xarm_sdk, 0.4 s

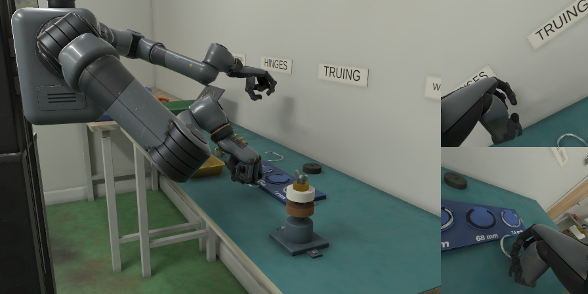R 474 -88 28, -1 1 -100, 74 -67 -1, 0, tips 17 38 107, 24 52 109, 6 44 69, -13 41 62. L 648 254 202, 37 2 -93, -90 -26 -36, 7, tips 17 -30 108, 25 -63 109, 6 -44 75, -13 -40 67. Camera 154 -1088 433, 24 93 -27, 97 -25 -1
right.set_servo_cartesian([473.7, -88.4, 28.3, -179.3, 0.0, 48.1])
right.set_gripper_position(0)
right.move_thumb(17.0, 38.4, 107.0)
right.move_index(24.4, 52.0, 109.0)
right.move_middle(5.6, 44.0, 69.1)
right.move_ring(-13.2, 40.6, 61.7)
left.set_servo_cartesian([648.3, 254.3, 201.6, -158.6, -4.5, -75.8])
left.set_gripper_position(59)
left.move_thumb(17.1, -30.0, 107.5)
left.move_index(25.4, -62.6, 109.1)
left.move_middle(5.6, -43.8, 74.8)
left.move_ring(-13.1, -40.5, 66.7)

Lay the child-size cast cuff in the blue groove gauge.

right.set_servo_cartesian([482.4, -59.1, 53.2, -183.0, -6.8, 54.9])
right.set_gripper_position(4)
right.move_thumb(17.9, 40.7, 106.2)
right.move_index(24.4, 49.1, 107.3)
right.move_middle(5.6, 43.9, 69.2)
right.move_ring(-13.3, 40.6, 61.9)
left.set_servo_cartesian([648.2, 254.2, 201.6, -158.6, -4.5, -75.8])
left.set_gripper_position(58)
left.move_thumb(17.1, -29.8, 107.6)
left.move_index(25.2, -62.6, 109.1)
left.move_middle(5.6, -43.8, 74.9)
left.move_ring(-13.2, -40.6, 66.2)
